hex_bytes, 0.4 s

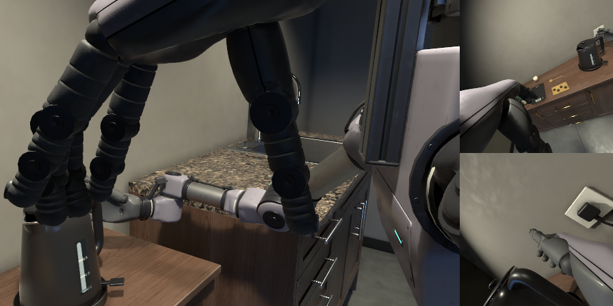R -308 348 844, -32 -16 -93, -94 -8 34, 0, tips 64 96 80, 24 80 105, 5 84 111, -14 78 105, -33 69 91. L -18 74 196, 0 100 0, 98 0 -19, 96, tips 15 12 123, 26 -105 124, 5 -106 125, -16 -106 122, -40 -102 103. Base. Camera 408, 1 24 97, 100 -5 0

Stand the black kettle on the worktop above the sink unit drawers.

78B719970800800800FFF800800800800800800800800800800800800800800800800800800800800800000800800800800800800800800800800800800800800800800800800
